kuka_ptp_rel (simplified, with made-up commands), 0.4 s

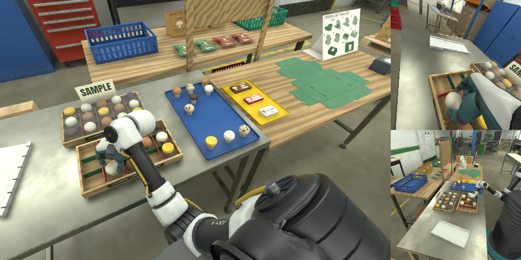R joints 22 -7 105 22 -95 -16, 505 -94 910, -9 23 -97, 87 49 4, 24, tips 15 19 124, 15 73 125, 6 43 67, -9 41 60, -21 41 53. Torso joints 369. Base. Head -43 46. Camera 62 -58 1471, 49 -47 -73, -68 -73 2

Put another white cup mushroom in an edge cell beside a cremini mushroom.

PTP_REL {A1 -0.80, A2 0.30, A3 -0.88, A4 0.44, A5 1.75, A6 -0.73}
GRIP(9.3)
